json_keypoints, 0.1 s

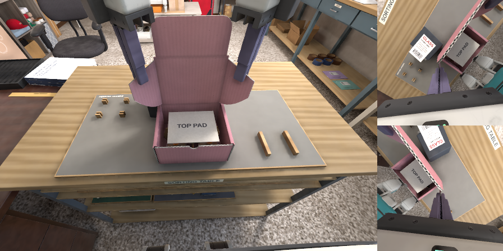R 463 -144 211, 5 3 -100, 71 -71 1, 2. L 465 87 211, 4 -4 -100, -74 -68 -1, 2. Base. Head -3 50. Camera 147 -4 414, 64 -4 -77, -6 -100 0
{"right": {"points": [457.5, -148.0, 330.3, 455.7, -136.3, 210.4, 471.2, -151.8, 210.7]}, "left": {"points": [459.5, 91.7, 330.3, 456.9, 79.3, 210.5, 472.9, 94.1, 210.6]}, "base": [0.0, 0.0, 0.000], "head": [-0.057, 0.877]}

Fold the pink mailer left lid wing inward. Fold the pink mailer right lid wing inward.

{"right": {"points": [450.0, -140.3, 330.3, 451.2, -128.1, 210.5, 462.3, -145.2, 210.6]}, "left": {"points": [452.1, 83.6, 330.3, 452.7, 71.7, 210.5, 464.1, 88.2, 210.6]}, "base": [-0.2, 0.0, 0.000], "head": [-0.055, 0.877]}
